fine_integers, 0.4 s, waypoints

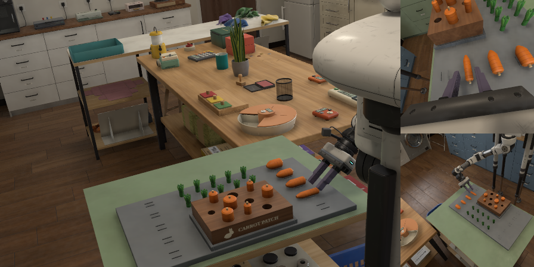R 640 -174 55, 13 75 -64, 98 -17 0, 34. Base. Camera -287 671 784, 82 -42 -39, -50 -86 -12
64000,-17404,5533,-18716,-15686,-8686,3428,0,0,0

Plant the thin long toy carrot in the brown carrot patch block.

63993,-17405,3586,-18772,-15747,-8651,1428,-1,20,2
